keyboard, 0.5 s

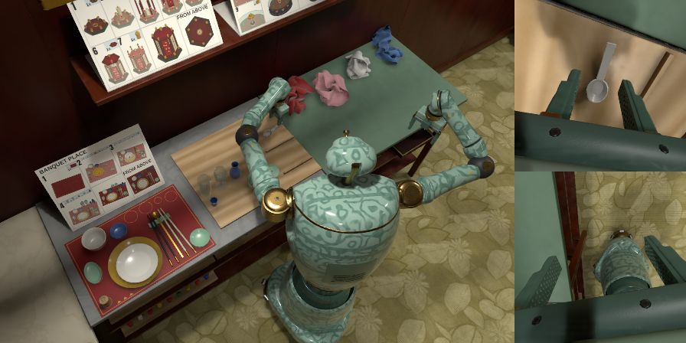R 735 1394 1087, 0 100 2, 73 1 -68, 99. L 136 1540 1267, -1 100 -1, 64 0 -77, 45. Base. Camera 1627, 3 84 54, 100 -3 0

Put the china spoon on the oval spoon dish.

L> d1 f10
